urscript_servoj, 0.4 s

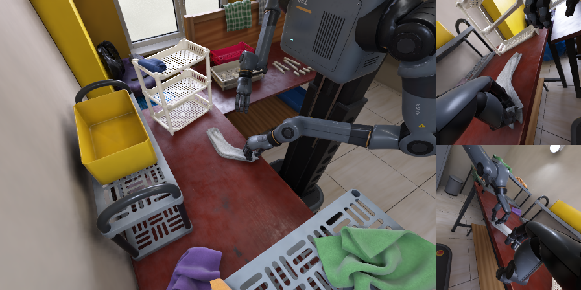R joints -60 65 -23 124 -21 13 31, 186 -224 87, 16 20 -97, 63 74 25, 52, tips 17 13 124, 27 81 125, 6 81 125, -16 81 121. L joints -18 30 -61 111 -22 -39 30, 276 -8 19, 5 -5 -100, -75 66 -7, 8, tips 17 -34 124, 24 -57 125, 6 -59 124, -13 -56 121. Torso joints 756. Base. Camera 666 444 743, -29 -59 -75, -88 47 -3
servoj([-1.0493, 1.1272, -0.3947, 2.1583, -0.3649, 0.2256, 0.5432]) # right
rq_move(118) # right
set_thumb([0.017, 0.013, 0.124]) # right
set_index([0.027, 0.081, 0.125]) # right
set_middle([0.006, 0.081, 0.125]) # right
set_ring([-0.016, 0.081, 0.121]) # right
servoj([-0.3190, 0.5174, -1.0675, 1.9347, -0.3759, -0.6722, 0.5271]) # left
rq_move(235) # left
set_thumb([0.017, -0.034, 0.124]) # left
set_index([0.024, -0.057, 0.125]) # left
set_middle([0.006, -0.059, 0.124]) # left
set_ring([-0.013, -0.056, 0.121]) # left
set_torso([0.756])
set_base([0.000, 0.000, 0.0000])

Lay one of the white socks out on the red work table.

rq_move(117) # right
set_thumb([0.016, 0.012, 0.124]) # right
set_index([0.026, 0.081, 0.125]) # right
set_middle([0.006, 0.081, 0.124]) # right
set_ring([-0.016, 0.081, 0.122]) # right
servoj([-0.3183, 0.5170, -1.0677, 1.9323, -0.3746, -0.6727, 0.5268]) # left
rq_move(255) # left
set_thumb([0.017, -0.043, 0.124]) # left
set_index([0.023, -0.048, 0.124]) # left
set_middle([0.006, -0.051, 0.125]) # left
set_ring([-0.013, -0.048, 0.121]) # left
set_base([0.000, 0.000, -0.0001])
